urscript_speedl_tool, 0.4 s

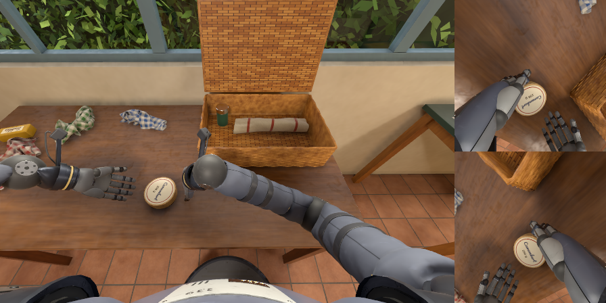R -190 463 255, -95 30 9, 31 90 30, 29, tips 56 104 74, 26 143 97, 4 153 102, -18 145 98, -40 123 85. L -279 462 255, 95 30 10, 31 -90 -30, 28, tips 56 -104 74, 26 -140 101, 4 -153 102, -18 -145 98, -39 -120 88. Base. Head 0 52. Camera 594, 0 79 62, 100 0 0

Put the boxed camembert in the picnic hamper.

speedl(in_tool([-0.013, 0.033, 0.034, 0.00, 0.00, 0.00]), a=5) # right
rq_move(176) # right
set_thumb([0.000, 0.000, 0.000]) # right
set_index([0.000, 0.000, 0.000]) # right
set_middle([0.000, 0.000, 0.000]) # right
set_ring([0.000, 0.000, 0.000]) # right
set_little([0.000, 0.000, 0.000]) # right
speedl(in_tool([-0.013, -0.032, 0.034, 0.00, 0.00, 0.00]), a=5) # left
rq_move(182) # left
set_thumb([0.000, 0.000, 0.000]) # left
set_index([0.000, 0.000, 0.000]) # left
set_middle([0.000, 0.000, 0.000]) # left
set_ring([0.000, 0.000, 0.000]) # left
set_little([0.000, 0.000, 0.000]) # left
set_base([0.000, 0.000, 0.000])
set_head([0.00, 0.00])
